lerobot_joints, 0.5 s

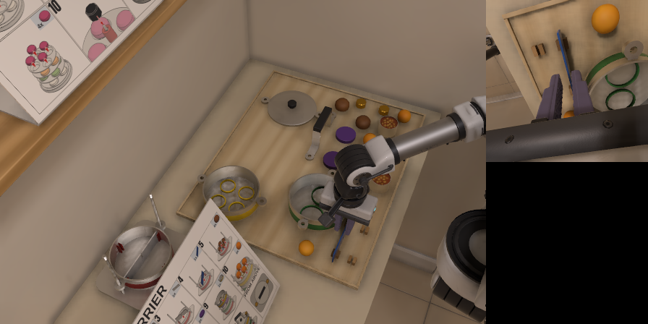R joints 98 104 -93 145 -85 77 -48, 499 -124 948, 0 0 -100, 100 6 0, 14. Torso joints 687. Base. Camera 329 494 1954, 36 -52 -78, -85 -52 -5
{"j1.pos": 97.7, "j2.pos": 103.5, "j3.pos": -93.5, "j4.pos": 144.6, "j5.pos": -84.9, "j6.pos": 76.8, "j7.pos": -47.9, "grip.pos": 13, "t1.pos": 687.1, "forward.pos": 0.0, "left.pos": 0.0, "turn_left.pos": 0.0}

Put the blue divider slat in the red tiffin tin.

{"j1.pos": 96.0, "j2.pos": 101.7, "j3.pos": -99.3, "j4.pos": 144.5, "j5.pos": -90.7, "j6.pos": 75.0, "j7.pos": -46.6, "grip.pos": 13, "t1.pos": 687.1, "forward.pos": 0.0, "left.pos": 0.0, "turn_left.pos": 0.0}
